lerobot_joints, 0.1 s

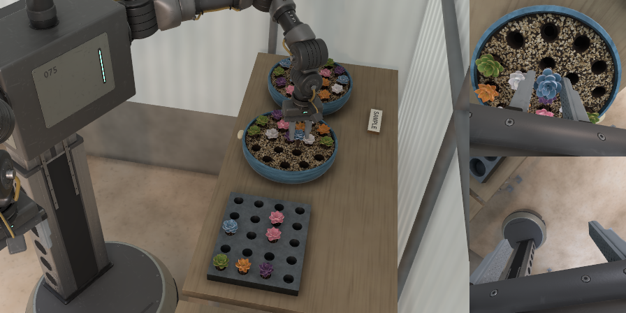R joints -29 142 36 97 -78 43 131, 481 -411 485, 0 0 -100, 0 -100 0, 110. L joints 97 66 -120 96 -67 1 78, 451 517 135, 0 0 -100, -67 -74 0, 35. Torso joints 820. Base. Camera 1128 -640 1289, -45 57 -69, 77 64 2
{"right_j1.pos": -28.5, "right_j2.pos": 141.8, "right_j3.pos": 36.1, "right_j4.pos": 97.4, "right_j5.pos": -77.9, "right_j6.pos": 42.5, "right_j7.pos": 131.4, "right_grip.pos": 100, "left_j1.pos": 97.5, "left_j2.pos": 65.7, "left_j3.pos": -120.1, "left_j4.pos": 96.2, "left_j5.pos": -66.6, "left_j6.pos": 0.5, "left_j7.pos": 77.7, "left_grip.pos": 32, "t1.pos": 820.3, "forward.pos": 0.0, "left.pos": 0.0, "turn_left.pos": 0.0}

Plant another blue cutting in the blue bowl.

{"right_j1.pos": -28.5, "right_j2.pos": 141.8, "right_j3.pos": 36.1, "right_j4.pos": 97.5, "right_j5.pos": -77.9, "right_j6.pos": 42.6, "right_j7.pos": 131.4, "right_grip.pos": 100, "left_j1.pos": 93.1, "left_j2.pos": 64.5, "left_j3.pos": -121.2, "left_j4.pos": 93.9, "left_j5.pos": -61.5, "left_j6.pos": -0.6, "left_j7.pos": 76.8, "left_grip.pos": 31, "t1.pos": 820.4, "forward.pos": 0.0, "left.pos": 0.0, "turn_left.pos": 0.0}
